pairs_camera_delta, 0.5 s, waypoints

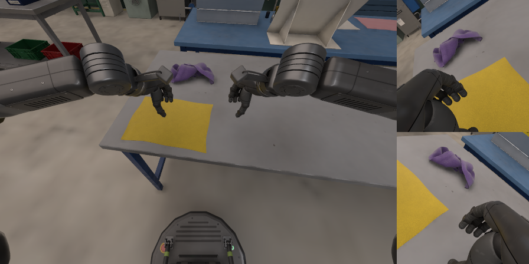R 123 -86 472, -16 56 81, -13 -83 55, 52, tips 14 14 124, 21 80 125, 4 81 125, -12 81 122, -28 82 109. L -107 -87 474, 16 56 81, -15 82 -54, 52, tips 15 -13 125, 21 -80 126, 4 -80 126, -13 -81 122, -27 -83 110. Base. Head 0 46. Camera 463, 0 -58 -82

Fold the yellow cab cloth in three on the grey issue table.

R: position x=+0 y=+0 z=+0 rotation rx=+0.0 ry=-0.1 rz=+0.1 grip=+1 thumb thumb_x=+0 thumb_y=+0 thumb_z=+0 index index_x=+0 index_y=+0 index_z=+0 middle middle_x=+0 middle_y=+0 middle_z=+0 ring ring_x=+0 ring_y=+0 ring_z=+0 little little_x=+0 little_y=+0 little_z=+0 | L: position x=+0 y=+0 z=+0 rotation rx=+0.0 ry=-0.1 rz=+0.1 grip=+1 thumb thumb_x=+0 thumb_y=+0 thumb_z=+0 index index_x=+0 index_y=+0 index_z=+0 middle middle_x=+0 middle_y=+0 middle_z=+0 ring ring_x=+0 ring_y=+0 ring_z=+0 little little_x=+0 little_y=+0 little_z=+0 | base forward=+4 left=+71 turn_left=+0.5
